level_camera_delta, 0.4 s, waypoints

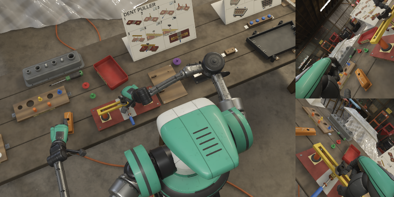R -98 1352 669, 2 100 0, -66 1 75, 18, tips 15 24 124, 14 70 125, 7 43 74, -9 40 66, -21 39 59. L -399 1360 515, -21 92 34, -1 35 -94, 30, tips 16 -16 107, 16 -78 108, 6 -44 74, -10 -41 66, -21 -39 60. Base. Camera 1519, 0 89 45, 100 0 0

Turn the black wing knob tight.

R477502530498414502499t499499500i500499500m500500501r500500501l500500500 L500500500500500500501t500500500i500500500m500500500r500500500l500500500 B500500500
